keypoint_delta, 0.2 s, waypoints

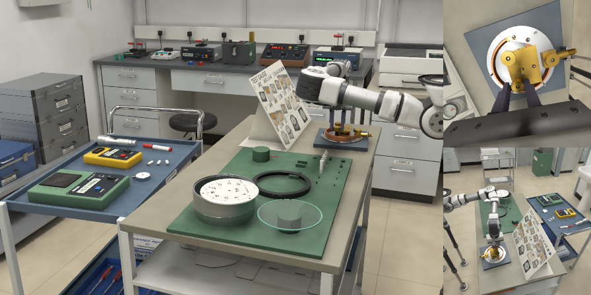R 427 563 1734, 1 100 -1, 94 -1 -35, 28. Base. Camera 632, -1 35 94, 100 2 0

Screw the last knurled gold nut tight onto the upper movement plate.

R500500499497500479503500525 B500500500
